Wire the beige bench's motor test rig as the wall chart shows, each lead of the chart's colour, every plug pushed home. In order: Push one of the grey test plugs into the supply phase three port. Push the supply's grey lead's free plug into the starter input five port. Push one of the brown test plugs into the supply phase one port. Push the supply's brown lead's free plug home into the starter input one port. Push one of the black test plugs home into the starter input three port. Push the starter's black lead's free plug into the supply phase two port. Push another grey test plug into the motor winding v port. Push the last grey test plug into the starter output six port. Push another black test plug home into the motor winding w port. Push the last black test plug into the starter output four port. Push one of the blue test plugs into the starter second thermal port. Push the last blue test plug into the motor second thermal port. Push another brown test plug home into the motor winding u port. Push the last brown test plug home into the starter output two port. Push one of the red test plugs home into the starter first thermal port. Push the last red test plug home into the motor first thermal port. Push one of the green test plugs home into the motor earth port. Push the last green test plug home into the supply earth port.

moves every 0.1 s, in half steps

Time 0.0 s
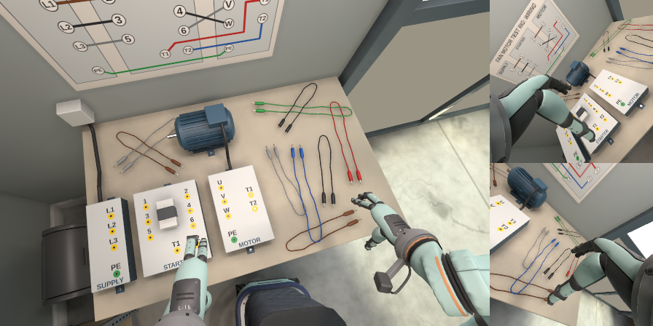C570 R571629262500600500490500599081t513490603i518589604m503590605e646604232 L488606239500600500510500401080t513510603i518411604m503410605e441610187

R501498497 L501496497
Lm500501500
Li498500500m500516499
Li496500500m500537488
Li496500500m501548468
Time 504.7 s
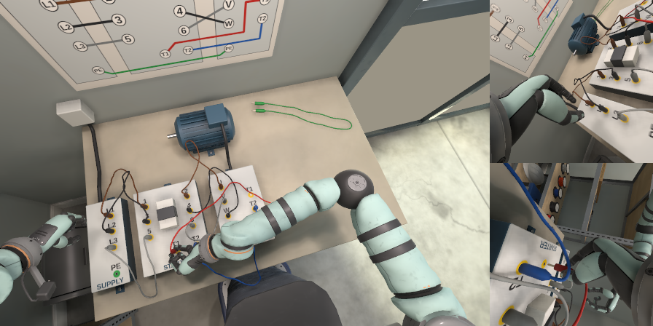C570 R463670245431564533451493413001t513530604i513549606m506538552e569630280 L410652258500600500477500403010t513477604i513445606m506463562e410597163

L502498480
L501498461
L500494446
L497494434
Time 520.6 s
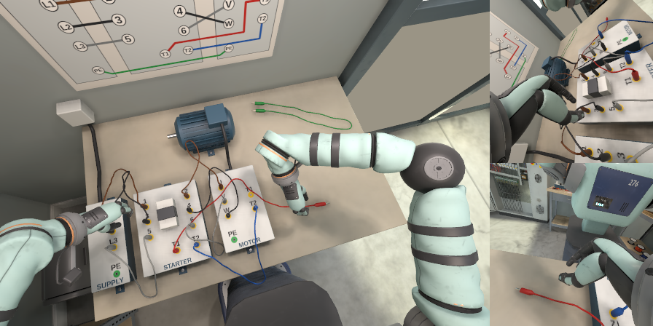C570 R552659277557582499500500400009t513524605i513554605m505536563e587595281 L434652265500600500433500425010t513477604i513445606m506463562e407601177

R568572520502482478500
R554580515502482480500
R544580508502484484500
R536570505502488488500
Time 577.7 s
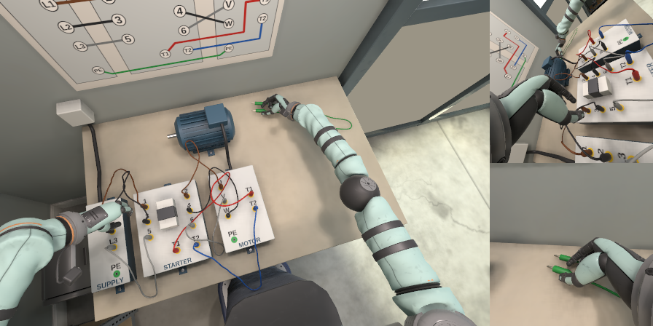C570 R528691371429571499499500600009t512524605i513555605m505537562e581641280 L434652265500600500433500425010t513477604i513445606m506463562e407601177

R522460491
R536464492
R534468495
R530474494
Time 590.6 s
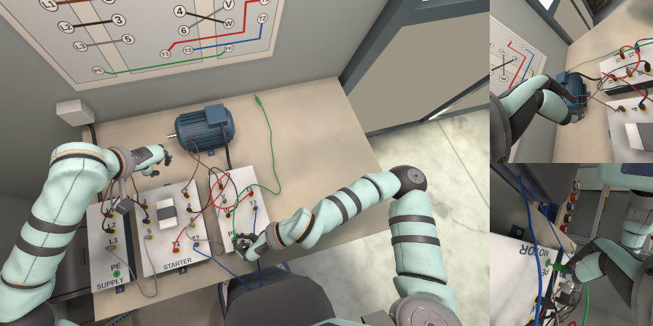C570 R504671253438569537451503413001t514530605i513549606m505538553e607638286 L457639294500600500433500425010t513477604i513445606m506463562e413621215

R495502498
R497502497
R501504497t502518493i503482493
R502506499t503520492i504479491
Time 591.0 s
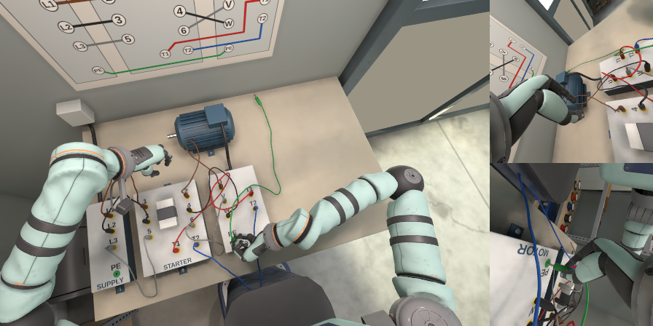C570 R503671253438569537451503413001t512530604i513549606m505538553e606639286 L457639294500600500433500425010t513477604i513445606m506463562e413621216

R503506501t504523490i505477489
R502498499t506526488i506473486
Rt506527487i506471485
Ri506472485
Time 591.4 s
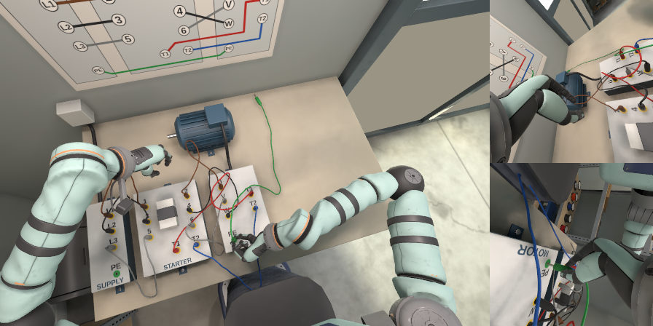C570 R503671253438569537451503413000t513530604i513549606m505538553e606639286 L457640294500600500433500425010t513477604i513445606m506463562e413621216

hold
hold
hold
R502492499t505528486i506471484
R502486499
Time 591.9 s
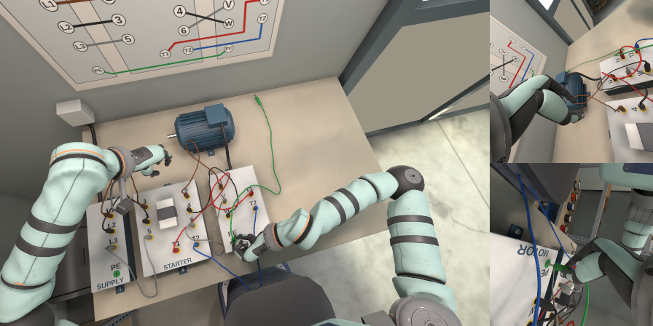C570 R503671253438569537451503413000t513531604i513549606m505538553e606638286 L457640294500600500433500425010t513477604i513445606m506463562e413621216

Rt504526488i505473487
R501494497t503518493i504480492
Rt502514495i502485494
hold
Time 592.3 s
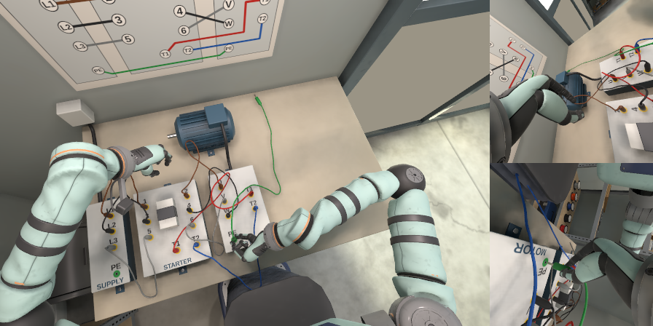C570 R503670253438569537451503413001t515530604i513549606m505538553e606637286 L457639294500600500433500425010t513477604i513445606m506463562e413621215

Rt501514495
hold
hold
R506498498502500504500
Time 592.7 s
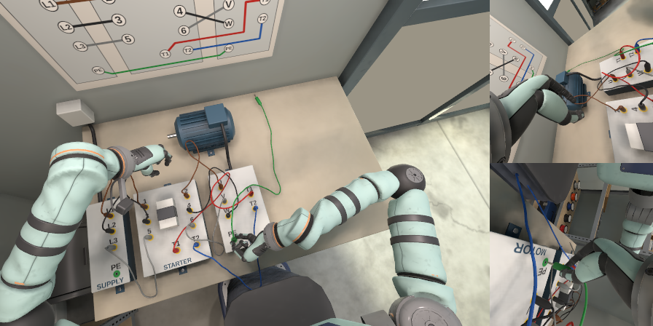C570 R503670253438569537451503413001t515530605i513549606m505538553e606637286 L457639294500600500433500425010t513477604i513445606m506463562e413621215

R510500498503500507500
R512502497504500509500
R506502498
R499502498501500502500
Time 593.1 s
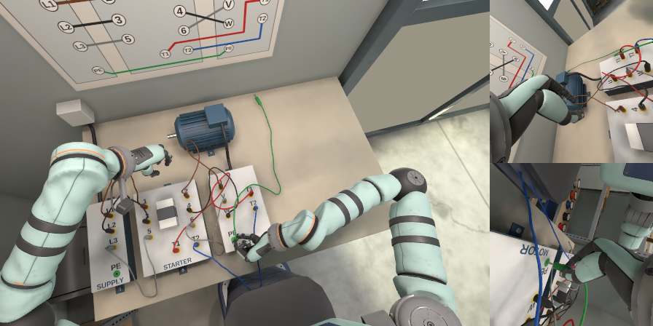C570 R504670253435565538451502413001t515530605i513549606m505538553e609640285 L457639294500600500433500425010t513477604i513445606m506463562e413621215

R495502498
R492502497
R497502497
R503502497
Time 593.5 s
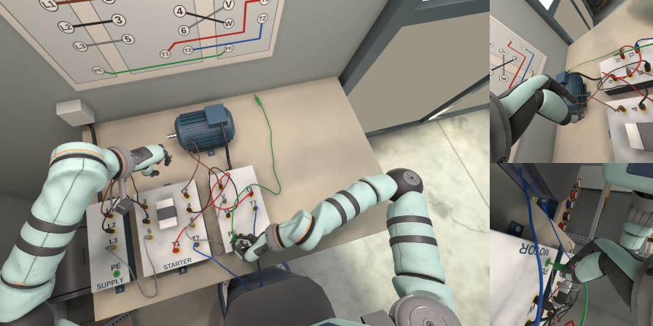C570 R503672253435565538451503413001t515530605i513549606m505538553e608642285 L457640294500600500433500425010t513477604i513445606m506463562e413621215

hold
hold
R502498499
hold
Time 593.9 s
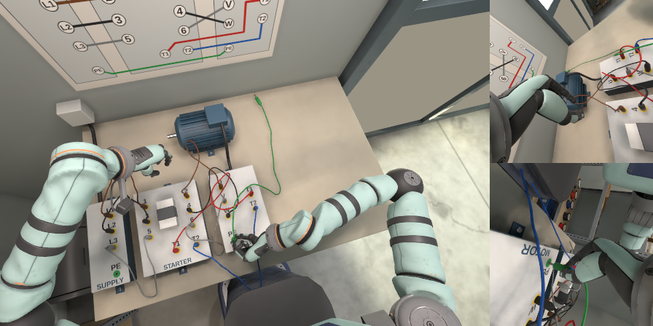C570 R503672253435565539451503413001t515530605i513549606m505538553e608642285 L457639294500600500433500425010t513477604i513445606m506463562e413621215

R501498497
Rt500514495
hold
hold
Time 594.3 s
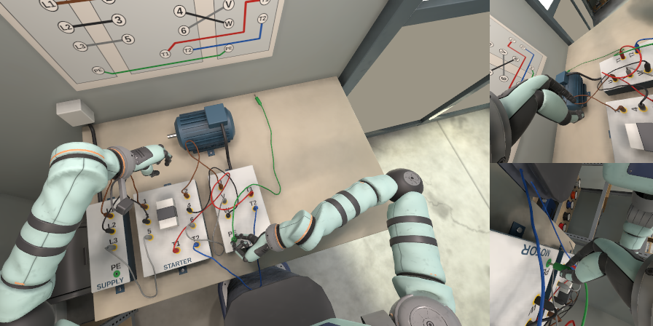C570 R503672253435565538451503413001t514530605i513549606m505538553e608642285 L457639294500600500433500425010t513477604i513445606m506463562e413621215

hold
R501502497
R501504497
R502504499t501515495i503484494
R502504499t502518493i504481492
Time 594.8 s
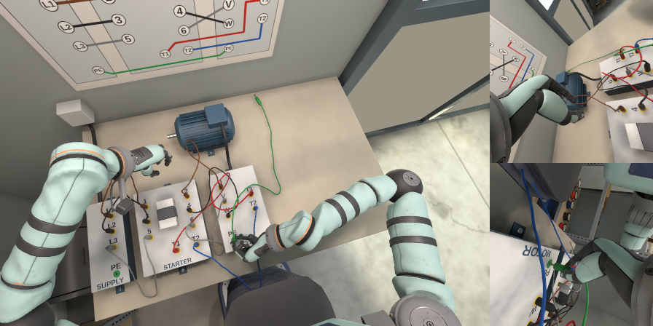C570 R503672253435565538451502413001t513530604i513549606m505538553e608643285 L457639294500600500433500425010t513477604i513445606m506463562e413621215

Rt502521491i504478490
Rt503524489i505475488
Rt504526488i506473486
Rt504528486i506470484
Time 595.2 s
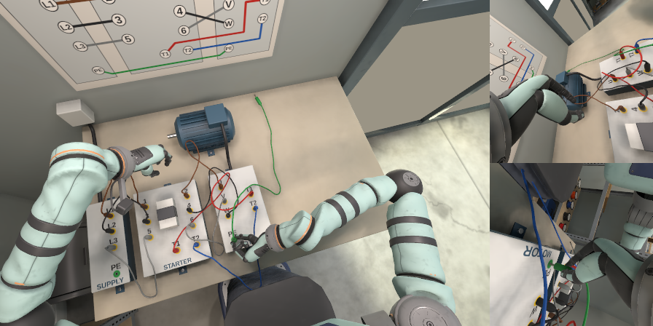C570 R503673253435565538451502413000t513531604i513549606m505538553e609643285 L457639294500600500433500425010t513477604i513445606m506463562e413621216

hold
hold
R500506500t505532483i507467480
R500510500t506537478i509462474
R502512499t507537477i509462473
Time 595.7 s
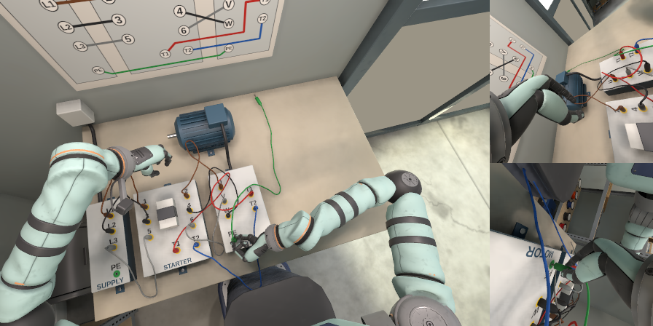C570 R503674253434565538451502413000t512531604i513549606m505538553e608644285 L457639294500600500433500425010t513477604i513445606m506463562e413621216

R502510499t507538476
R502512499
R503516501
R501518502
